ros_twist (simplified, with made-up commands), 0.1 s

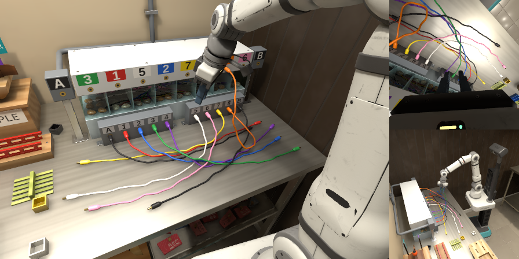R 523 60 259, 15 16 -97, -76 65 -1, 21. Base. Camera -1 259 615, 71 -25 -65, -28 -96 7

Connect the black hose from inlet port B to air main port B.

twist: {linear: {x: -0.183, y: 0.177, z: 0.002}, angular: {x: 0.10, y: -0.10, z: 0.75}}
gripper: {position: 0.021}
cmd_vel: {linear: {x: 0.000, y: 0.000}, angular: {z: 0.00}}
